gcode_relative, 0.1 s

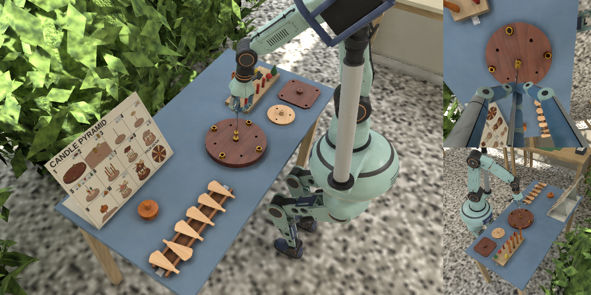R 326 155 205, 5 3 -100, -71 70 -1, 1, tips 0 -9 146, 5 3 145, -9 6 146. Base. Camera -169 1067 1186, 34 -55 -76, -84 -54 1

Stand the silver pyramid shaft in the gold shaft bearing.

G91 G1 X0.2 Y-0.1 Z-2.9 A-0.2 B0.1 C0.0 S0.0
